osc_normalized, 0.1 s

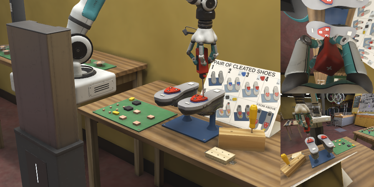R 526 -257 349, -1 1 -100, 63 -78 -1, 38, tips 0 -28 144, 27 -15 145, 23 17 144, 7 23 138, -20 5 140. Base. Camera -800 -1197 809, 66 66 -35, 70 -71 -2

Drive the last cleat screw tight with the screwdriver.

[-0.001, -0.001, 0.029, -0.003, 0.002, 0.051, 0.71, 0.000, 0.000, 0.000, 0.000, 0.000, 0.000, -0.001, -0.001, 0.008, 0.000, 0.000, 0.000, 0.000, 0.000, 0.000, 0.000, 0.000, 0.000]
